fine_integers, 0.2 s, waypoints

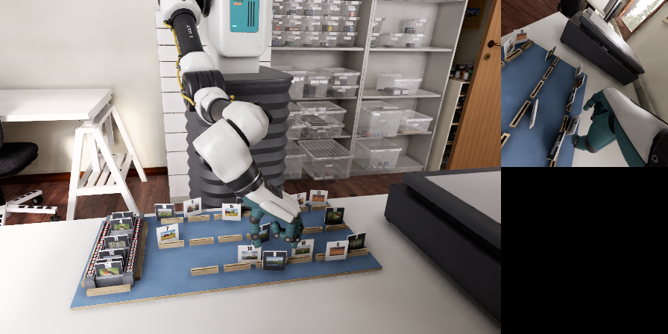R 585 -102 77, 0 0 -100, 33 95 0, 35, tips 15 12 124, 15 81 125, 7 43 75, -10 40 66, -21 39 60. Base. Camera 1065 -333 460, -86 31 -39, 33 94 2
58469,-10224,7715,5192,30955,-21,3524,1534,1189,12430,1513,8110,12541,658,4318,7451,-1008,4008,6596,-2146,3893,5976,0,0,0

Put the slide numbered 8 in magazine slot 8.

58474,-10264,6943,5194,30953,-23,3548,1570,1205,12433,1515,8126,12542,659,4319,7462,-1016,4019,6538,-2116,3894,5981,-11,-16,-2
